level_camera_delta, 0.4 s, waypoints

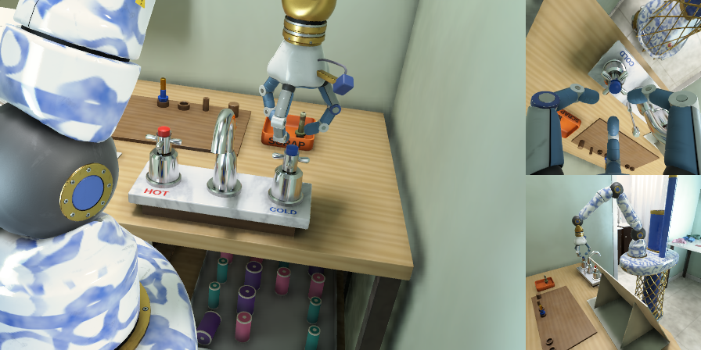R 77 367 733, 0 100 0, -99 0 -14, 44, tips 0 -30 132, 26 15 132, -26 15 132. Base. Camera 1372, 5 52 85, 100 -10 0

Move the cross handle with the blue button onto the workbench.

R500554497500504500501t500500500i500500500m500500500 B500500500
